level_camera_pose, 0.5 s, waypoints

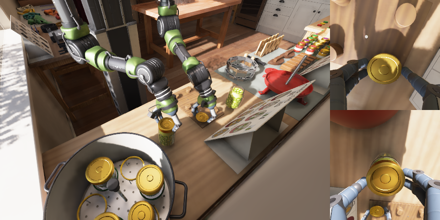R 0 504 390, 0 100 0, -75 -1 66, 64, tips 0 -40 145, 12 41 146, -12 41 146. L 186 604 514, -1 100 1, 75 1 -66, 62, tips 0 40 146, 12 -40 147, -12 -40 147. Base. Camera 641, -1 73 68, 100 2 0
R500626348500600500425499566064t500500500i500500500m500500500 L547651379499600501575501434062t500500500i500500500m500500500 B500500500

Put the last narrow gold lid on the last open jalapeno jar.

R499627348500600500444500583049t500531491i500473494m500473494 L548643379499600501576501435047t500497500i500502500m500502500
